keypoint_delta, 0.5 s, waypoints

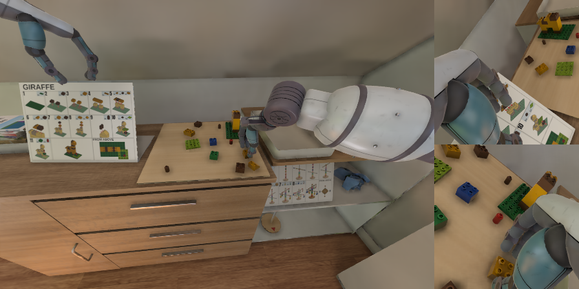R 120 353 453, 0 100 0, -21 0 98, 40, tips 21 27 153, 30 88 154, 6 88 154. L -400 85 446, 0 100 -2, -60 -1 -80, 46, tips 22 -25 153, 29 -91 154, 5 -91 154. Base. Camera 1249, 0 59 80, 100 0 0

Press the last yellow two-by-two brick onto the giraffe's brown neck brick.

R500515500498500504500500495t500501500i500500500m500500500 L501499499t500500500i500500500m500500500 B500500500
